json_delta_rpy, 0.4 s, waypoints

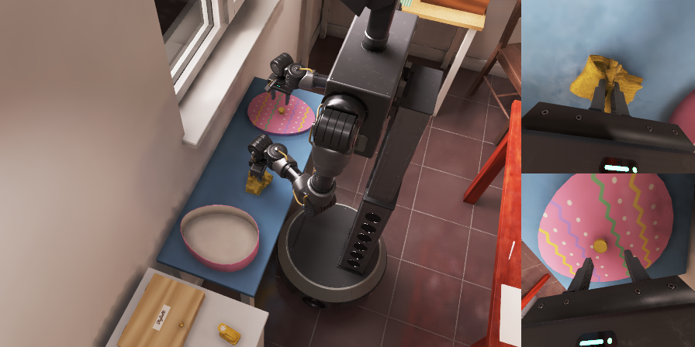R 410 -290 92, 0 0 -100, 99 -12 0, 56. L 353 91 39, 0 0 -100, -1 100 0, 11. Base. Camera -29 1034 1610, 21 -51 -84, -93 -37 0

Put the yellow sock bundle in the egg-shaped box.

{"right": {"position": {"x": -0.3, "y": 0.2, "z": 0.3}}, "left": {"position": {"x": 5.3, "y": 47.4, "z": 94.6}, "rotation": {"roll": -3.7, "pitch": -4.6, "yaw": 0.0}, "grip": 0.05}, "base": {"forward": 0.2, "left": 0.0, "turn_left": 0.0}}
